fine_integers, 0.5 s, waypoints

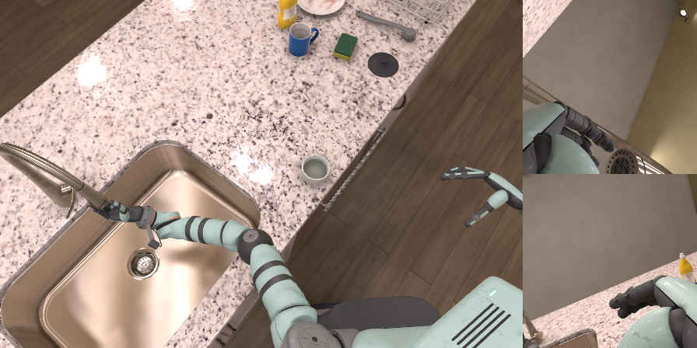R 305 -79 454, -20 90 -38, 97 25 8, 81, tips 13 -10 103, 18 89 104, 3 90 105. L 421 698 236, 13 23 96, -13 -96 25, 30, tips 13 -10 104, 13 -69 105, 6 -37 61. Camera 61 324 1190, 40 -3 -92, -6 -100 0
30542,-7868,45416,-12307,-16740,-9174,8060,1260,-1032,10331,1784,8897,10429,338,8961,10529,42062,69847,23563,1767,3695,29644,2983,1297,-1016,10448,1290,-6863,10518,567,-3656,6140

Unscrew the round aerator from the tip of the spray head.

30498,-7713,45438,-12304,-16752,-9180,8060,1258,-1031,10331,1785,8896,10429,337,8960,10529,42106,70001,23679,2654,3861,33334,1836,1305,-1787,10452,1292,-5953,10523,568,-3641,6193
